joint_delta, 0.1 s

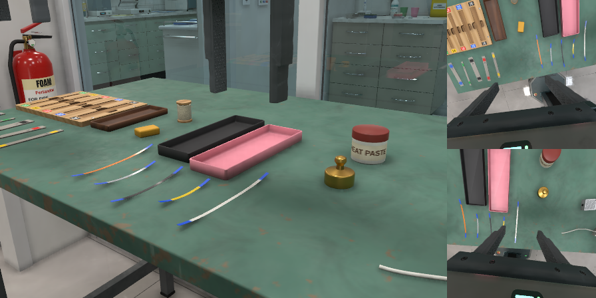R joints 100 21 -88 100 -80 94 -100, 571 -36 160, 0 0 -100, 0 -100 0, 87. L joints -23 131 32 120 124 -74 45, 466 340 250, 0 0 -100, 0 -100 0, 128. Torso joints 670. Camera 157 -372 272, 69 63 -34, 67 -74 -2

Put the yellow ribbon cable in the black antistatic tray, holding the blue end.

R479465490549481475581461
